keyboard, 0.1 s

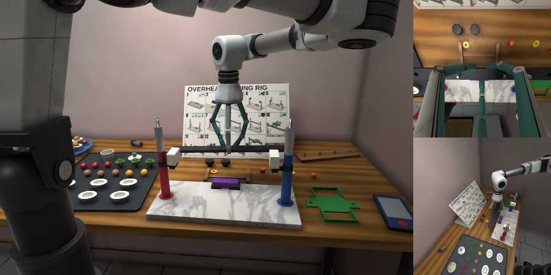R 58 328 778, 0 100 1, 79 0 -62, 35, tips 0 -23 198, 17 7 199, -26 15 200. Base. Camera 1253, -2 35 93, 100 5 0

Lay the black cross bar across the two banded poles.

> a1 r21 s7 x15
